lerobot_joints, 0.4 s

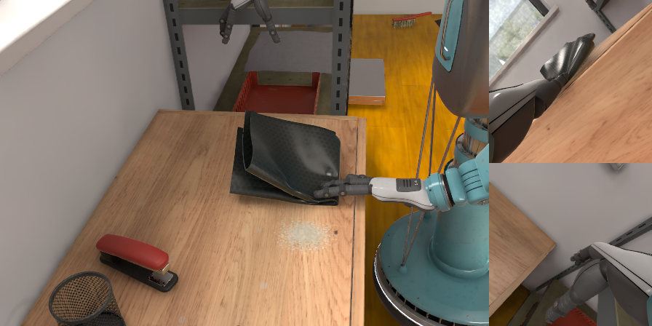R joints 87 5 -80 83 42 -88 75, 566 41 961, 0 0 -100, 100 0 0, 96, tips 15 -12 123, 21 106 124, 4 106 125. L joints 39 83 -114 118 -70 -66 143, 298 390 753, 48 0 -88, -88 0 -48, 28, tips 55 -104 75, 27 -142 98, 4 -152 104. Torso joints 281. Camera 333 1090 1411, 20 -78 -60, -98 -20 -8
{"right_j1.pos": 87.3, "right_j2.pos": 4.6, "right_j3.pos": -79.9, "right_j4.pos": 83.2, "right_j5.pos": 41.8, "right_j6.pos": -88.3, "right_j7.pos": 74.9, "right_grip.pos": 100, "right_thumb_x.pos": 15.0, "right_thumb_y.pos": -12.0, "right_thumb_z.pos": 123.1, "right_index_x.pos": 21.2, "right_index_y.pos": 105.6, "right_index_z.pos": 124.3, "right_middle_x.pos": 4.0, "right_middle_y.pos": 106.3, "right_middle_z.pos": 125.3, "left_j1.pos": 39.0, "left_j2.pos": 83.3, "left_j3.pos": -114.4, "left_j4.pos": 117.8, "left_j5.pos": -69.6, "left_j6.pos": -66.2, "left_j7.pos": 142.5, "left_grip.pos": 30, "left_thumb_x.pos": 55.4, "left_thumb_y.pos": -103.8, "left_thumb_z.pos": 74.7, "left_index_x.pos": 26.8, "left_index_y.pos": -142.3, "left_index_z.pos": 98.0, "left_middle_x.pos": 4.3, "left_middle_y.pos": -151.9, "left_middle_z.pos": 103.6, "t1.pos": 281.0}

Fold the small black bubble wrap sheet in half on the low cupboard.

{"right_j1.pos": 87.3, "right_j2.pos": 4.6, "right_j3.pos": -79.9, "right_j4.pos": 83.1, "right_j5.pos": 41.8, "right_j6.pos": -88.2, "right_j7.pos": 74.8, "right_grip.pos": 100, "right_thumb_x.pos": 15.0, "right_thumb_y.pos": -12.0, "right_thumb_z.pos": 123.1, "right_index_x.pos": 21.2, "right_index_y.pos": 105.6, "right_index_z.pos": 124.3, "right_middle_x.pos": 4.0, "right_middle_y.pos": 106.3, "right_middle_z.pos": 125.3, "left_j1.pos": 41.2, "left_j2.pos": 91.6, "left_j3.pos": -111.2, "left_j4.pos": 130.8, "left_j5.pos": -63.7, "left_j6.pos": -60.7, "left_j7.pos": 133.7, "left_grip.pos": 25, "left_thumb_x.pos": 55.3, "left_thumb_y.pos": -103.8, "left_thumb_z.pos": 74.9, "left_index_x.pos": 26.6, "left_index_y.pos": -141.1, "left_index_z.pos": 99.8, "left_middle_x.pos": 4.2, "left_middle_y.pos": -147.3, "left_middle_z.pos": 108.7, "t1.pos": 281.0}
